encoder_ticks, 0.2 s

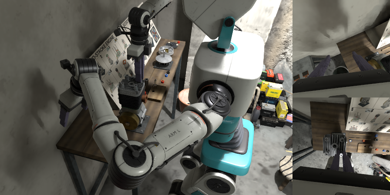R joints 134 3 -109 91 -46 77 75, 370 44 253, 1 0 -100, 2 -100 0, 12. L joints 106 68 -88 110 -92 83 33, 509 318 230, 41 -7 -91, -18 -98 0, 93. Torso joints 347. Base. Camera 34 773 824, 29 -70 -65, -92 -39 0
3570,2085,809,3088,1526,2927,2896,12,3259,2827,1043,3304,1004,2989,2418,93,347,0,0,2048

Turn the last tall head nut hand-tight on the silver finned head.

3613,2069,760,3090,1585,2898,3155,0,3259,2828,1043,3305,1004,2989,2419,93,347,0,0,2048
